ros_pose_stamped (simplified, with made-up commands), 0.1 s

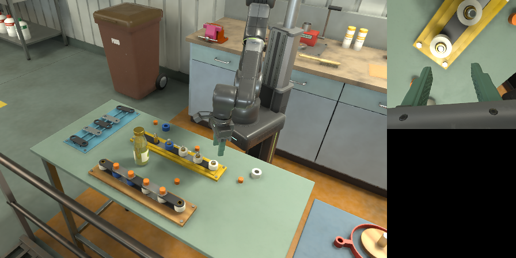R 391 167 967, 0 0 -100, -45 -89 0, 51. Base. Camera 1015 736 1689, -52 -60 -61, -77 64 3
pose: {position: {x: 0.3910, y: 0.1666, z: 0.9669}, orientation: {x: 0.973, y: -0.232, z: 0.002, w: 0.002}}
gripper: {position: 0.0508}
base: {forward: 0.0000, left: 0.0000, turn_left: 0.000}

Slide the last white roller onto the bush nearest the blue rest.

pose: {position: {x: 0.3588, y: 0.2102, z: 0.9665}, orientation: {x: 0.973, y: -0.232, z: 0.000, w: 0.001}}
base: {forward: -0.0001, left: 0.0001, turn_left: 0.000}
